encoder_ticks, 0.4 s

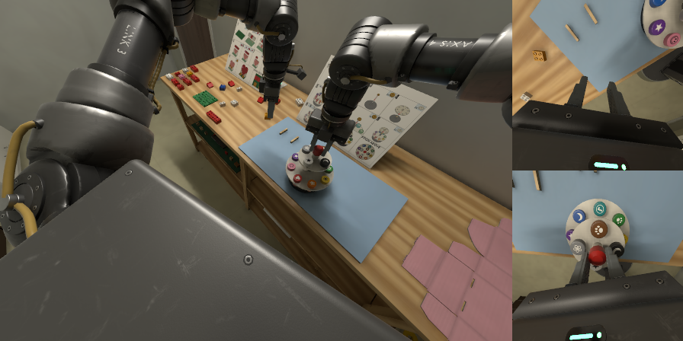R joints 111 -12 -111 75 -71 26 -4, 518 64 185, 0 0 -100, 3 -100 0, 29. L joints 117 26 -128 85 -66 26 -101, 596 282 193, 0 0 -100, -93 -38 0, 37. Torso joints 673. Camera 110 39 597, 47 30 -83, 54 -84 0
3309,1910,790,2900,1244,2345,2005,29,3379,2341,590,3018,1294,2342,900,37,673

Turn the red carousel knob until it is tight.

3302,1911,798,2891,1232,2341,2602,20,3379,2340,590,3017,1294,2342,900,37,673
